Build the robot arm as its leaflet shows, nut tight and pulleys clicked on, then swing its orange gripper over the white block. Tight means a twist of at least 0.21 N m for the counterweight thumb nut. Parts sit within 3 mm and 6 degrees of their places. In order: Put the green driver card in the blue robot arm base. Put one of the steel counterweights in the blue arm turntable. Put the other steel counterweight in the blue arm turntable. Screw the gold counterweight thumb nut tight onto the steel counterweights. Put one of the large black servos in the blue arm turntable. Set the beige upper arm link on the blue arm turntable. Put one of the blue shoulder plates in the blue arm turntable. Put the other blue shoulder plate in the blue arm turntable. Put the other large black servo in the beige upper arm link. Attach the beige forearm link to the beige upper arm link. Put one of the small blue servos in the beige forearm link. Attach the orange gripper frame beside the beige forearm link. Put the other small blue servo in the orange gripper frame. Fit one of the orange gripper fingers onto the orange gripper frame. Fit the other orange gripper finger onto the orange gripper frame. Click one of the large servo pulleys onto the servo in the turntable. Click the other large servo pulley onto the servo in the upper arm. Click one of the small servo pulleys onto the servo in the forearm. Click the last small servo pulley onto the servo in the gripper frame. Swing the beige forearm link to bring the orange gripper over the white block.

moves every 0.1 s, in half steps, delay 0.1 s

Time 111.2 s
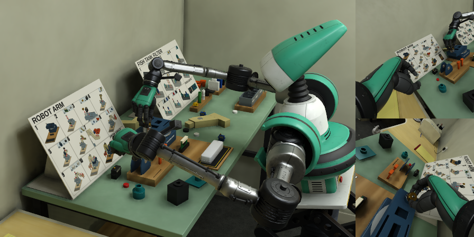C524 R474692676499600502454501411019t515530624i525564626m507564625r490540561l479539555e563659708 L469666564494585552567543439009t515470624i515436625m506457574r491460566l479461560e561663498

R502498500500596502500t504527490r500501497l500501498e552476562
R502498500500600502500l500501498
R502498498500598502500
R500498498500598502500
R500498500500572502500r500501499l500501499e501464492
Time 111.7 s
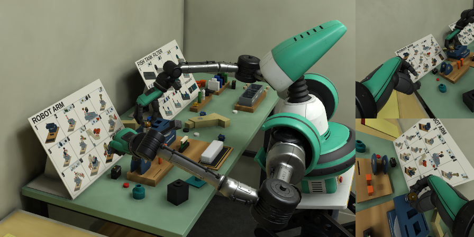C524 R475692676499600501404500472018t514531624i525563625m506564625r490541557l479540552e573653720 L469666564494585552567543439009t515470624i515436625m506457574r491460566l479461560e561663498

R500498500500536502500
hold
Rt506526490r499501499
hold
R500498500500510498500
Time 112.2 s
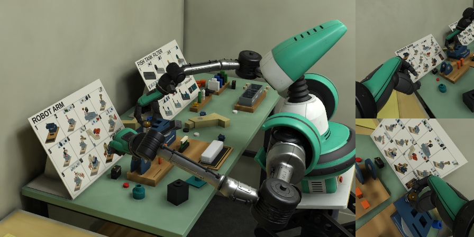C524 R474692675498600501400498496018t513531624i525563625m506564625r490542556l478541551e574649719 L469666564494585552567543439009t515470624i515436625m506457574r491460566l479461560e561663498

R502498500500540498500
R502498500500568498500t507527490i496485495
R500498500502584500500e474468456
R500498498502586500500
R500498498502586500500
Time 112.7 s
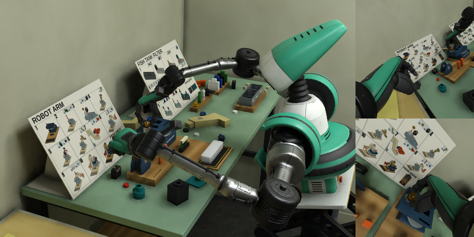C524 R474692675499600501408499540018t512531624i524564626m506564625r490543556l478541551e570645714 L469666564493585552567543439009t515470624i515436625m506457574r491460566l479461560e561663498

R500498498500576500500t510527490m499487495
R502498498500548500500
R502498500t513527490
R502498500
Rt515527490
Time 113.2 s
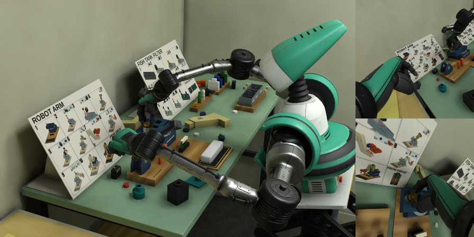C524 R474692675499600500433499574017t510531624i524563626m506564625r490543556l478541551e564643704 L469666564494585552567543439009t515470624i515436625m506457574r491460566l479461560e561663498

hold
R502498498500512500500
R500498498500528500500e488494472
R500498498500528500500
Rt515527489i497484494
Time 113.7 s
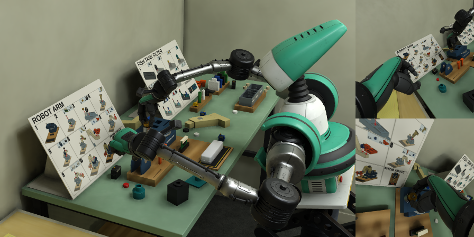C524 R474692675499600500441499581017t510531624i524563626m506563625r490543556l478541551e563643702 L469666565494585552567543439009t515470624i515436625m506457574r491460566l479461560e561663498

R502498498500506498500
hold
R500498498500502500500t516527489
Rt511518495i498489497m500491497
Rt503504499i500497499m500498499
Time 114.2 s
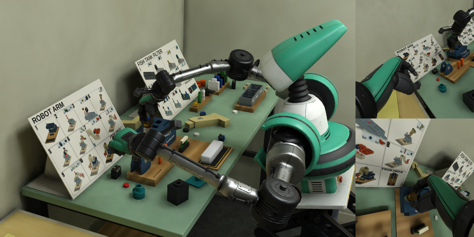C524 R474692675500600501444499583017t511531624i524563626m506564625r490543556l478541551e562642699 L469666564493585552567543439009t515470624i515436625m506457574r491460566l479461560e561663498

Rt500499500i500501500m500501500
Rt500499500i500502500m500501500
Rt501498500i499502500m500502500
Rt501498500i500502500m500502500
Rt502493500i500506500m500506500r500499502l500499501
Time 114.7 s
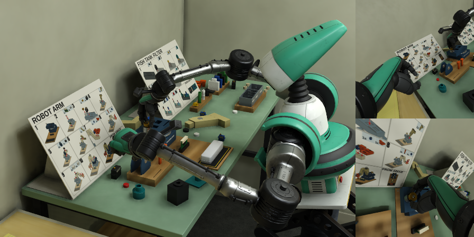C524 R474692675500600501445499583023t510528624i524566626m506567626r490543556l478541551e562642699 L469666564493585552567543439009t515470624i515436625m506457574r491460566l479461560e561663498

Rt503495500i500505499m500506499r501497503l501497503
Rt504497500m500503499r500498506l501498505
Ri500501500m500499500r500499504
R502492502r500500503 L498504512498498500500t500504500i500496500
R504466503i500499500r500500502l500501503 L488522545494496499500
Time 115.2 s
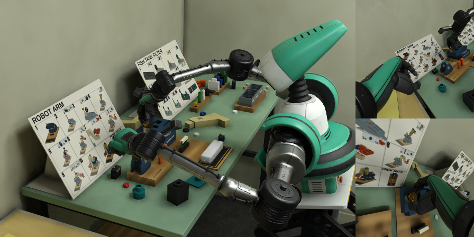C524 R474692675500600501445499583033t514523624i524571625m506571625r490540562l479539556e562642699 L469666564493585552567543439009t515471624i515436625m506457574r491460566l479461560e561663498

R511440510500498502500r500500502l500500504 L479540580488492498500
R531424526499494504500r500500502l500499502 L475550597482486500500
R554426548499492506500r500500502l500500501e556462566 L475548597476482499500
R576436565501490508500r500500502l501500501e579464587 L477544592472480498500
R587452572501488510500e594480597 L481538584470478498500
